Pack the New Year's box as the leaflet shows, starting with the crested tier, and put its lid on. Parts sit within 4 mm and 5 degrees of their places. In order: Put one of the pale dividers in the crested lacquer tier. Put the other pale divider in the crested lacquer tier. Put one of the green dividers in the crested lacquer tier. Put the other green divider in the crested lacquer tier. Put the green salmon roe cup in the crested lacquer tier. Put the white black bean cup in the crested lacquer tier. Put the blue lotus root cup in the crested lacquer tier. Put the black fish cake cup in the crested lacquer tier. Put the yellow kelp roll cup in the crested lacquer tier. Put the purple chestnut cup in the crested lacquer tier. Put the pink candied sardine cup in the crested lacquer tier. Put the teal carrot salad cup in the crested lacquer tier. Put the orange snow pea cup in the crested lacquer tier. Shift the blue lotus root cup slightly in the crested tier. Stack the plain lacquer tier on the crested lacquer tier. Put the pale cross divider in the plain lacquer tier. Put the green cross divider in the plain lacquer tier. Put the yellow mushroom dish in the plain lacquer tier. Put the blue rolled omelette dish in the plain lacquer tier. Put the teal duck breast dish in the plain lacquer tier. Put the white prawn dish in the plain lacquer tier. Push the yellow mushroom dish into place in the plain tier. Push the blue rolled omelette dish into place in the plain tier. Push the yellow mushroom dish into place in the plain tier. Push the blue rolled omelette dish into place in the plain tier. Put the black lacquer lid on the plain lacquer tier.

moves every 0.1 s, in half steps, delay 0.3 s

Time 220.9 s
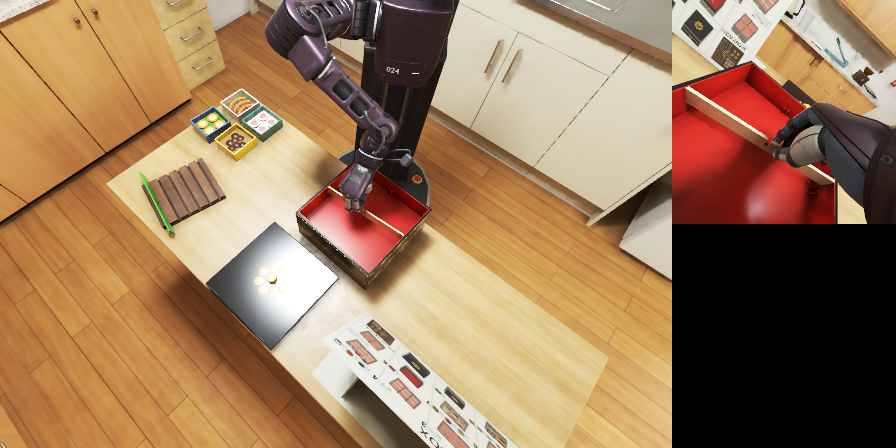C563 R517691359507599491436498423000t512533605i520546605m505546605r492535549l482534545e481612412

R503502504500508500500
R502500502500508500500
hold
hold
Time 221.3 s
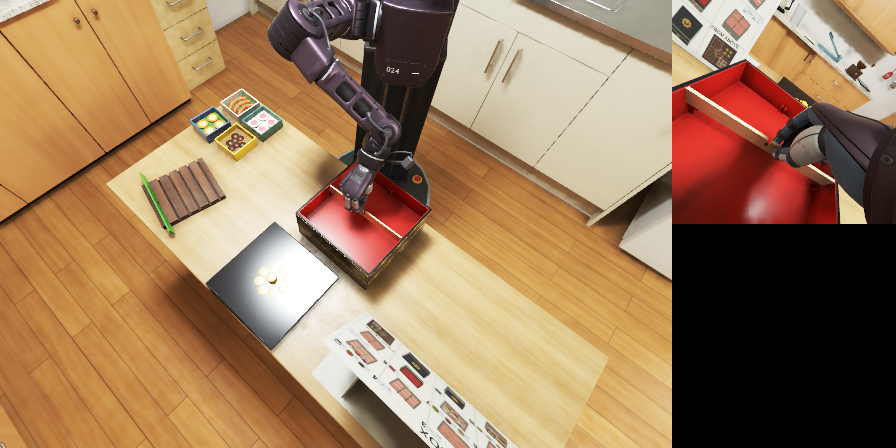C563 R518691359507599490431497428000t512533605i520546605m505546605r492535549l482534545e482613412

hold
R502500502
R502504500500502500500
R500508500
R500510500
